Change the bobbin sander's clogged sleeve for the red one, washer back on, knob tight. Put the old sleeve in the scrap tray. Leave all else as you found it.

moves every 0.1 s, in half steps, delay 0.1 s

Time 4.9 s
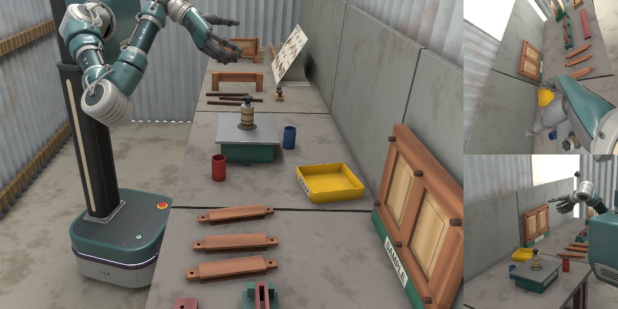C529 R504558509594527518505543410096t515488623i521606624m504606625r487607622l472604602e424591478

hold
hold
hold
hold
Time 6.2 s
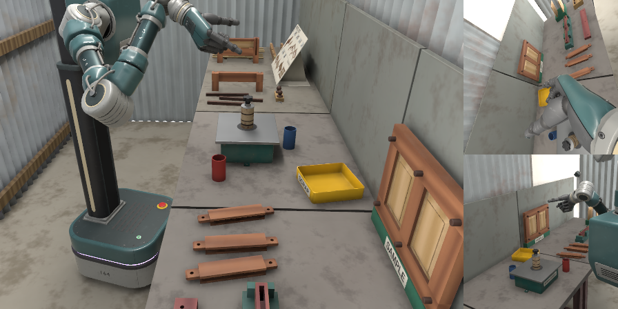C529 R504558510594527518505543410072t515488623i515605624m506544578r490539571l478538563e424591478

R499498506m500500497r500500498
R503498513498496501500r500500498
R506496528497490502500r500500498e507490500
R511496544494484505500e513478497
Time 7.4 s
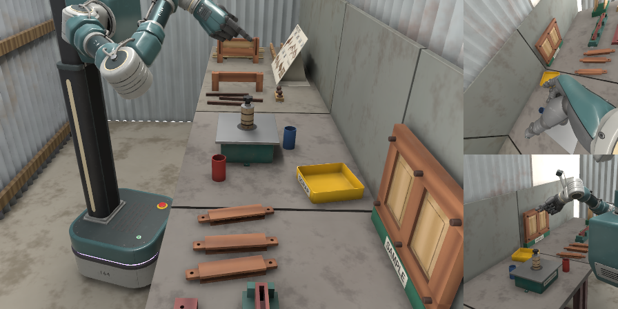C529 R507560546571553545538525411072t515488623i515606624m506544575r490540566l478539560e439568480

R482526572470472526500
R480532556468476527500e514408512
R478532540468480527500e501390512
R476530521467488526500e493386510
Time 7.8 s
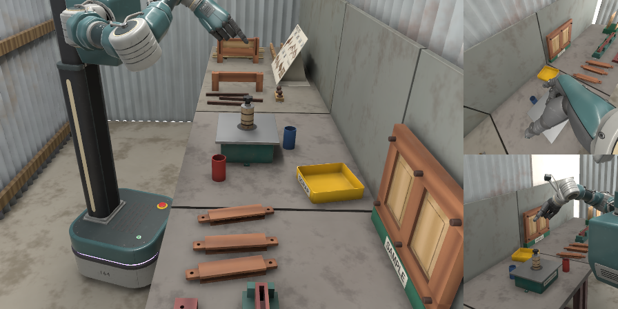C529 R503567557552574542549514414072t515488623i515606624m506544575r490540566l478539560e443549483

R475530510470492526500e495412516
R478526497473496524500e491420517
R479522489476498521500e485430514
R481516485478500517500e484436515
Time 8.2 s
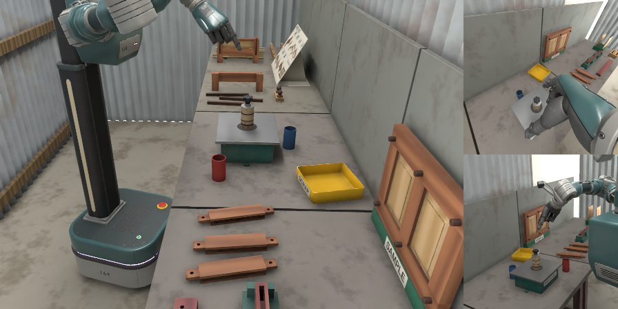C529 R497574556538588528551505414072t515488623i515606624m506544575r490540566l478539560e441532487

R483510485483502513500e485448514
R486506485486504511500e489460511
R489504489492504509500e489474506
R494502495494502505500e494484505
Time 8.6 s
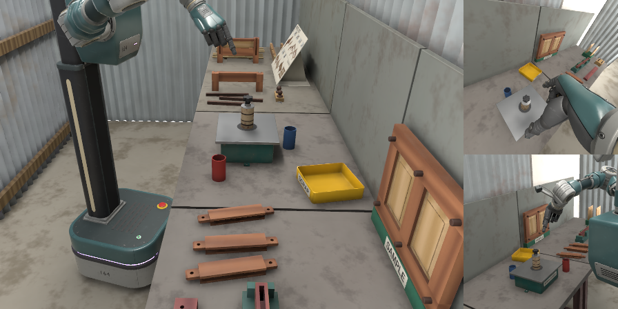C529 R495576552531593518549501413072t515488623i515606624m506544575r490540566l478539560e439523489

R497500500
hold
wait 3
R496498505
hold
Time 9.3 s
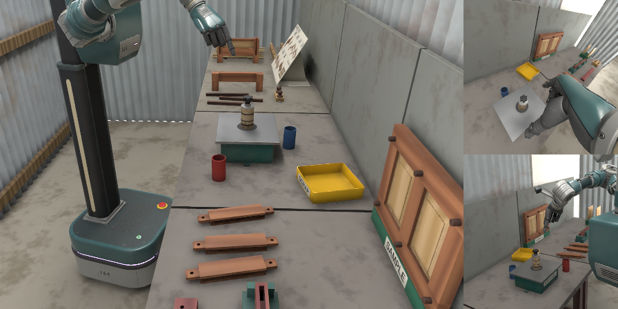C529 R494576552530594517549500413072t515488623i515606624m506544575r490540566l478539560e439522490

hold
hold
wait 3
R507506500500510503500t500505501i500495501
R518514497498522507500t500511502i500490502
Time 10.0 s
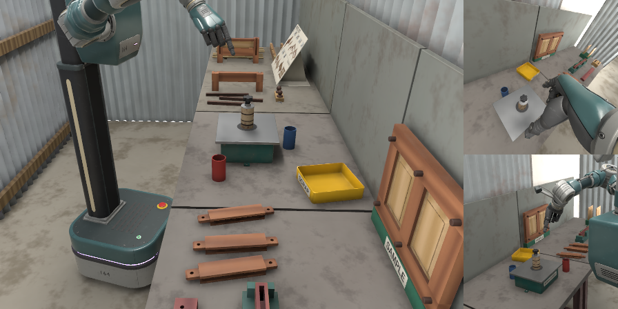C529 R494576552530594516547500412070t515489623i515604624m506544575r490540566l478539560e439522490

R528522496496530511500t500512501i500488501e532488538
R530526497496534511500t500513500i500487500e531476550
R531526494496536511500t500510500i500489500e527470552
R531528494497536512500t500511500i500488500e529476554
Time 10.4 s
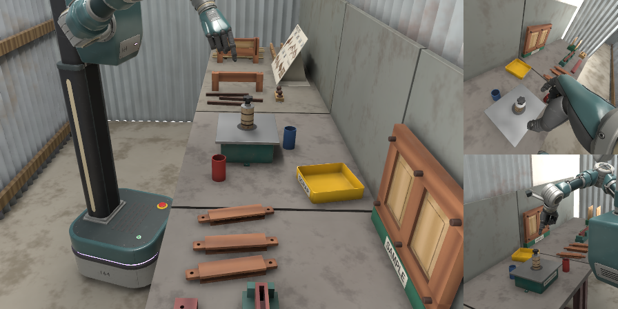C529 R500581550525596507526500403046t515505625i516588625m506544575r490540566l478539560e446519500

R531528494497536512500t500513500i500488500e529480554
R529530495499536511500t500506500i500495500m500500499r500500499l501500499e530490552
R528530494499536511500t501522496i501479496m500500497r500500497l501500497e533502546
R525534493500536513500t500500499i500498500m500499500r501500500l501500500e533508543
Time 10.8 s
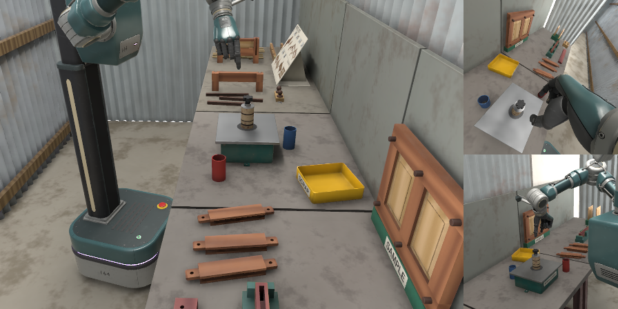C529 R506587548518598500501500400026t515518624i516574625m506544573r490540565l479539559e452516510

R524534495503536513500t500501500i500498500m500500501r500500501l500500501e531510544
R522536496501536512500t499493501i499508501e530518540
R520536497501538512500e533532533
R518540497504536512500
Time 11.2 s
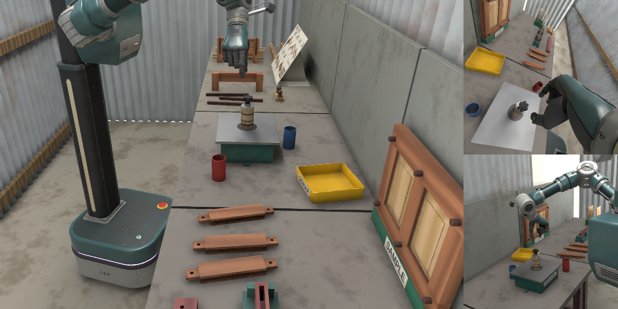C529 R511595547509600498475500403026t515518624i515575625m506544574r490540566l479539560e458520518

R515540496504536512500
R510540497505534509500
R504534499503528508500
R501526502502520506500
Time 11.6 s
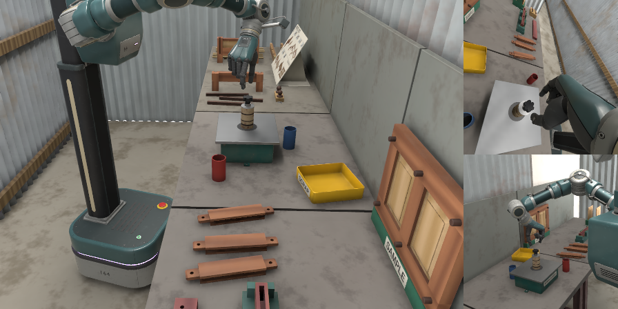C529 R513603546501600500454500411027t515518624i515576625m506544574r490540566l479539560e463528521

R498514501
R498504501501504502500
hold
hold
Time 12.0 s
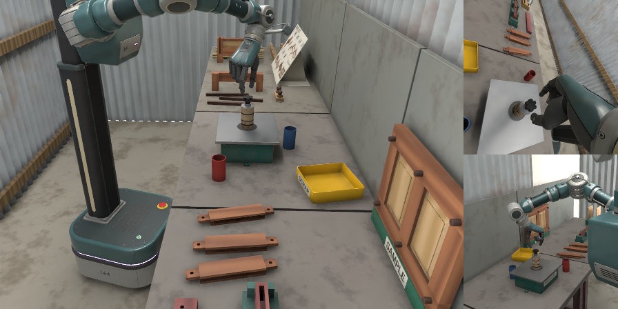C529 R513605546499600500449500414027t515518624i515576625m506544574r490540566l479539560e464530521

R500500503
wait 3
R501502502
R503510500
R502524499
R500536500
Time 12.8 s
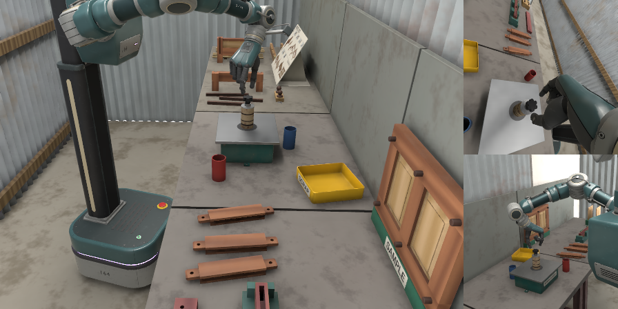C529 R514606546499600500449500414027t515518624i515576625m506544574r490540566l479539560e465532521

R498538501
R498530504
R498516504
hold
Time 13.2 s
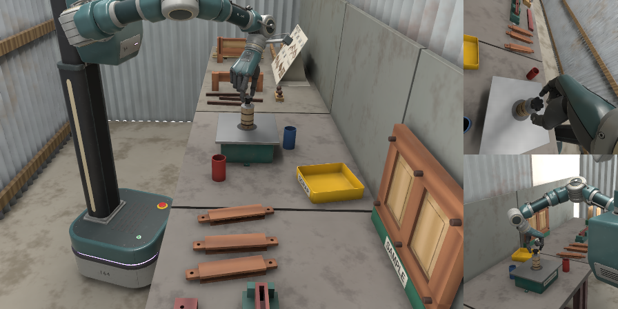C529 R514613546499600500449500414027t515518624i515576625m506544574r490540566l479539560e466535521

R498500501
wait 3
Rt500503500i500498500
Rt500505500i500496500
hold
Rt500504500i500496500
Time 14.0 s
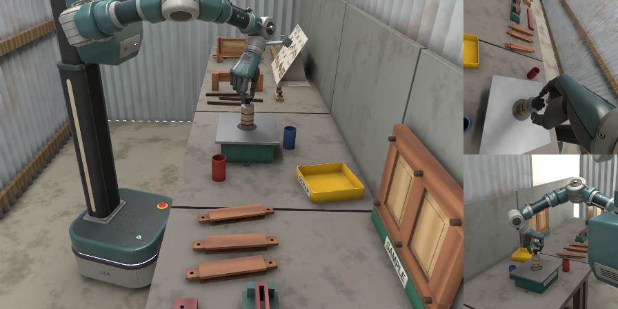C529 R514613546499600500449500414022t515521624i515573625m506544574r490540566l479539560e466535521

Rt500503500i500497500
Rt500503500i500497500
Rt500503500i500496500
Rt500503500
Rt500503500i500496500
Rt500503500i500501500
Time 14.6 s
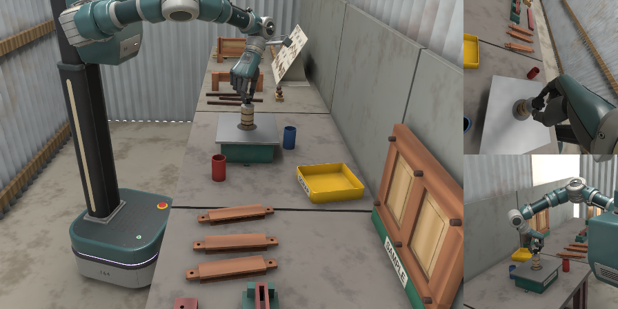C529 R514613546499600500449500414015t515527624i515569625m506544574r490540566l479539560e466535521

Rt500499500i499500500
Rt501509498i501490498m500500498r500500498l500500499
Rt501516495i502483495m500500497r500500497l501500497
Rt501515496m500500497
Rt501515496i502484496m500500497r500500497l501501497
R500500503500494500500i502485496m500500497r500500497l501500497e499492506
R500502503500488500500m500500497e498492504
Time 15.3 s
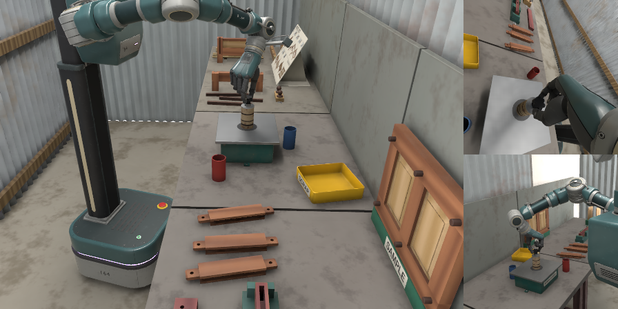C529 R514613545499600500450500413011t516529624i515566625m506544570r490540562l479540556e466535522

R500502503499480498500m500500497r500500497l500500498
R501504502500472500500
R501504502500466500500t501518494i503481494m500500497r500501497l500500498
R501504502500462500500t501522493i503478492m500500497l500501498
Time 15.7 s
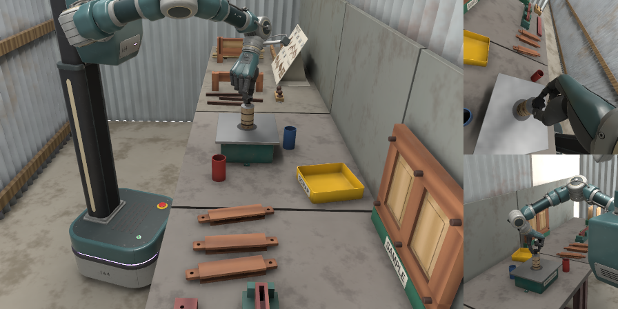C529 R514613545499600500466500406011t515529624i515566625m506544567r490540559l479540554e465533521

R501504502500456500500t503525491i504474490m500500497r500501498
R501504502500450500500t504528489i505471488m500501498l500501499
R500502503500446500500t504531487i506469486m500501498r500501499l500501499
R500502503500442497500t504533486i506467485e484500462
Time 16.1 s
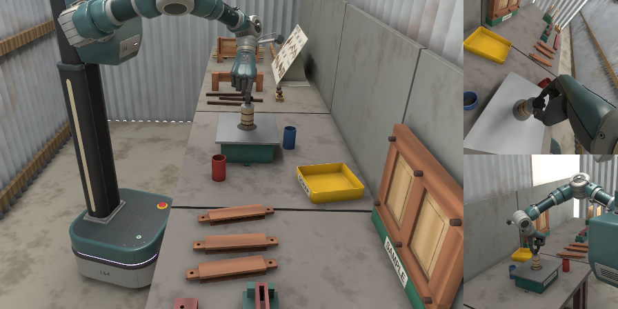C529 R514613545499600500498500400010t515530624i515566625m506545563r490541557l478541552e463530517

R500502503500436497500r499501499l500501499
R500502503502428499500r499501499
R502502503500412500500
R501502502500396500500e453490433
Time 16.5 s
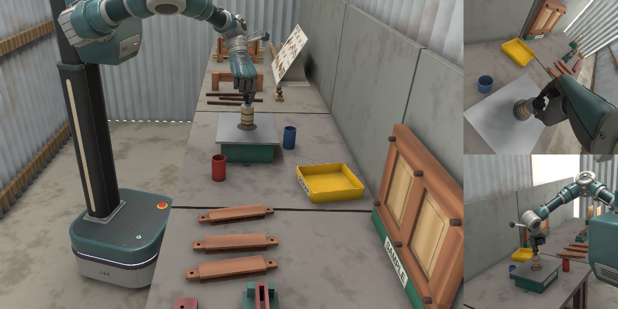C529 R514613546499600500546501411010t513530623i516566625m506545562r490542556l478542551e457529508

R501502502499386498500
R500502503499384498500t509533486r500501500e435500419
R500502503500382500500
R501502502500386500500e435510432
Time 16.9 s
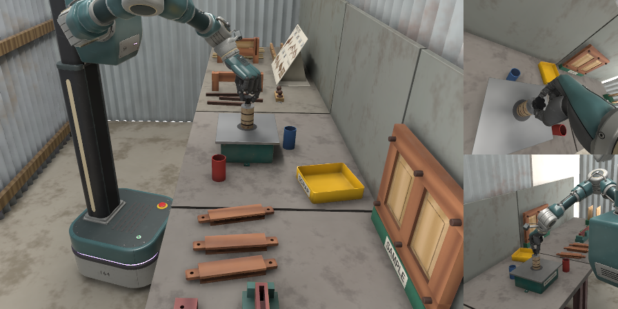C529 R513613545499600500595501470010t514530624i516565625m506545562r490543556l478542551e445528492

R500502503502400499500
R501502504500416497500
R499502506500426500500e478500481
R498502504500432500500
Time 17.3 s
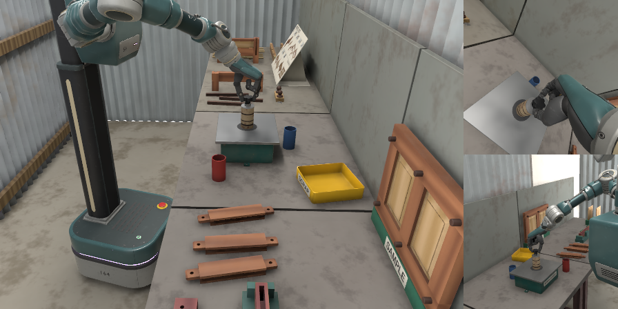C529 R514613545499600500595501530011t515529624i516565625m506545562r490543556l478542551e437529485

R499502506502436499500e488538474
R498502504502438499500e489578463
R498502504502436499500e491600462
R498500504500430500500e503616475
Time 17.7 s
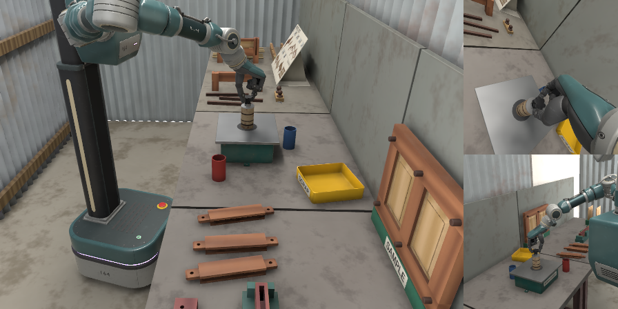C529 R514613545499600500578501563011t515529624i516565625m506545562r490543556l478542551e436535481

R498500504500420500500i505469486e511616489
R497500502501412502500
R497500502501400502500
R497500502500390500500i506470487
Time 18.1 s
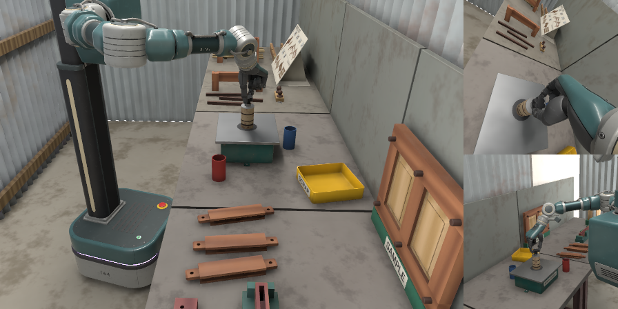C529 R514613545499600499533501594011t517529624i515565625m506545562r490543556l478542551e438555479

R495500504502384499500t504532486i506471487
R495500504501384502500t504534485i506469486
R495500504501384502500
R496500501498384501500t504533485e572484594
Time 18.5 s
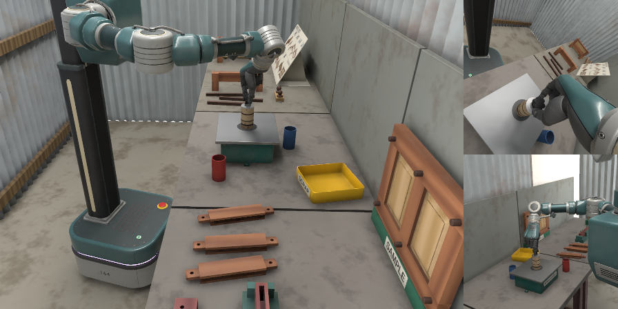C529 R514613546500600501447499585011t517529624i515565625m506545562r490543556l478542551e456562496

R496500501497384500500
R496498501497384500500
R496498501498384501500
R496498501497398500500e525454559
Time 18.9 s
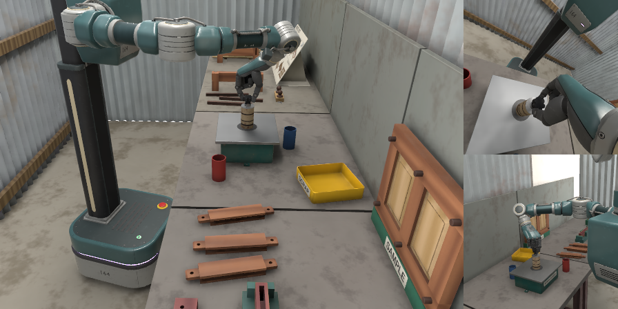C529 R514613546500600501402499521011t517529624i515565625m506545562r490543556l478542551e466558512

R496498501497438500500
hold
Rt501534485
hold
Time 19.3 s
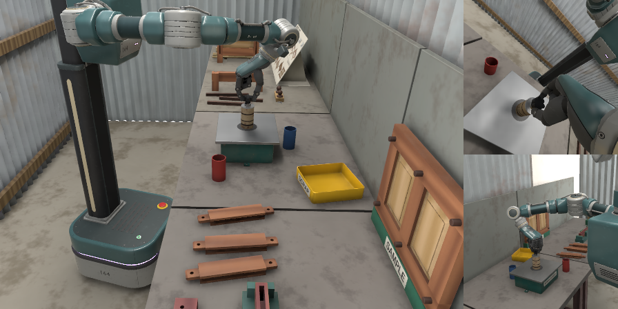C529 R514613546499600501400499494011t518529624i515564625m506545562r490543556l478542551e467553516

R497498502500500500500
hold
hold
hold
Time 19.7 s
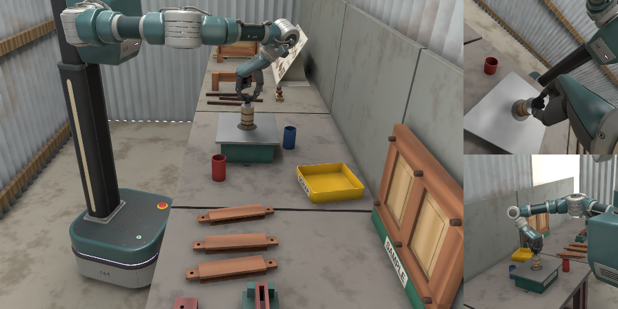C529 R514613546499600502400499494011t518529624i515564625m506545562r490543556l478542551e467554516

hold
R497498500t500518495i503484495
R496498498496502498500t499500500i500499500
Rt500499500i500501500
R496498498499504498500t501499500i500502500
R499500498499506498500t501500500i500502500
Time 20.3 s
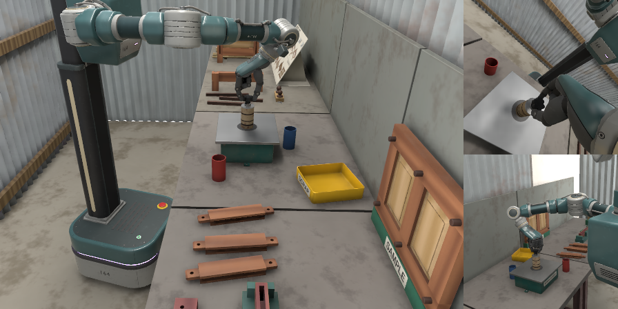C529 R513613546499600500400499494015t517525625i515566625m506545562r490543556l478542551e467553516

R500500500499510498500t501499499i500503500
R498500501500526500500t500492499i500509500m500499504r500498503l500499503
R498498501500546500500t499491499m500499506r500497504e493504485
R497500500500574500500t498493500m500500507r500498506l501498506
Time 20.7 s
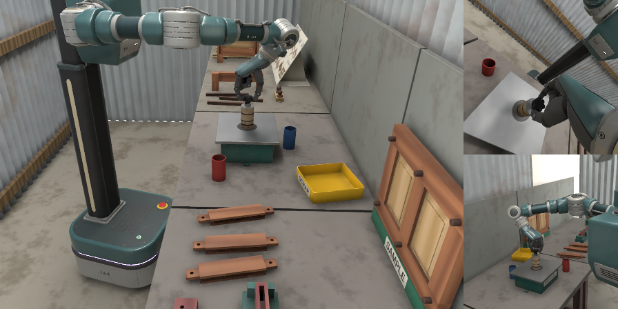C529 R513613545500600501400499507023t517520624i515572625m506544565r490542558l478541552e466554513

R498500501500596500500t499498500m500500506l500499503e474506447
R498500501500608500500m500500506l500500503
R498498501500612500500t499501500r500500502l500500502
R500498503502612499500i500501500r500500502e440498415
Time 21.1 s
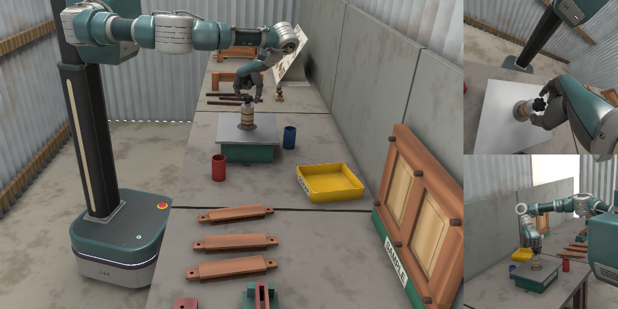C529 R514613545500600500425500566028t516516624i515575625m506544573r490540563l478540557e459555500

R498498501502612499500r500500502
R500496503502612499500r500500502l501500501
R498498504502612499500e426480430
R500498503499610498500
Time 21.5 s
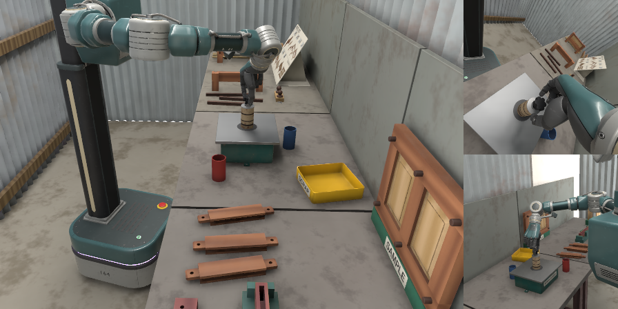C529 R514613545499600500493500600028t515517624i515576625m506544574r490540565l478540559e445553485

R500498503499606498500l500499501e438448459
R498498504502594499500
R498496504503578498500e470434493
R499498506502570499500e489418516
